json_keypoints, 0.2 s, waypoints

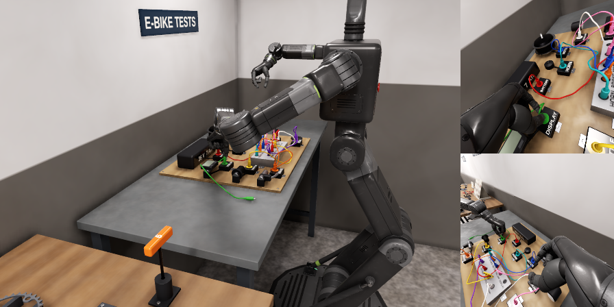R 429 -400 1113, -29 50 -82, 86 50 0, 12, tips 15 28 124, 15 66 125, 6 43 74, -10 40 66, -21 39 59. L 460 21 899, -12 -14 -98, -77 64 0, 0, tips 15 -38 124, 16 -54 125, 7 -44 69, -10 -40 61, -21 -40 55. Base. Camera -79 1299 1421, 35 -87 -35, -93 -37 -2
{"right": {"points": [463.3, -460.0, 1211.7, 415.0, -408.4, 1113.3, 442.9, -392.2, 1113.5], "thumb": [15.3, 27.6, 123.8], "index": [15.4, 66.3, 125.1], "middle": [6.4, 43.3, 74.0], "ring": [-10.0, 40.4, 66.2], "little": [-21.3, 39.3, 59.5]}, "left": {"points": [474.6, 38.3, 1016.5, 452.1, 27.8, 898.6, 467.4, 15.0, 898.5], "thumb": [15.3, -37.6, 123.7], "index": [16.4, -53.8, 125.0], "middle": [6.7, -43.9, 69.5], "ring": [-9.5, -40.1, 61.1], "little": [-20.6, -39.8, 55.1]}, "base": [0.0, 0.0, 0.000]}

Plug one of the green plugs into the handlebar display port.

{"right": {"points": [463.4, -459.8, 1211.7, 415.1, -408.3, 1113.4, 442.9, -392.0, 1113.5], "thumb": [15.4, 27.5, 123.8], "index": [15.3, 66.6, 125.1], "middle": [6.3, 43.3, 74.1], "ring": [-10.1, 40.5, 65.7], "little": [-20.8, 39.5, 59.5]}, "left": {"points": [474.3, 40.5, 1012.5, 451.6, 30.2, 894.7, 466.9, 17.4, 894.6], "thumb": [16.2, -49.6, 119.1], "index": [18.3, -40.9, 119.9], "middle": [6.7, -43.9, 66.5], "ring": [-9.5, -40.1, 58.2], "little": [-20.6, -39.8, 53.1]}, "base": [0.0, -0.1, 0.000]}
